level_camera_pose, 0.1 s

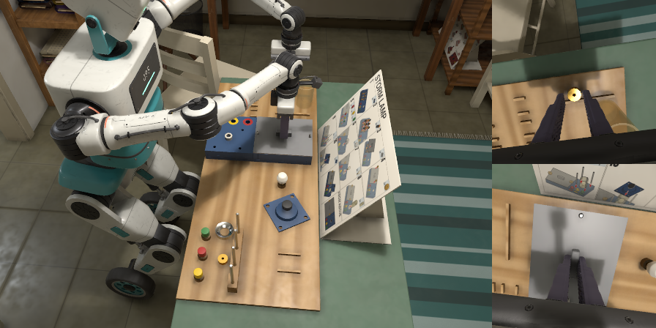R 104 978 947, 1 100 0, -10 0 -100, 13. L 133 998 1207, 0 100 1, 100 0 -10, 34. Base. Camera 1049, -1 77 64, 100 2 0
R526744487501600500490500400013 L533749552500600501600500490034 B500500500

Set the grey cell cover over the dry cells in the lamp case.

R526744487500600500490500400040
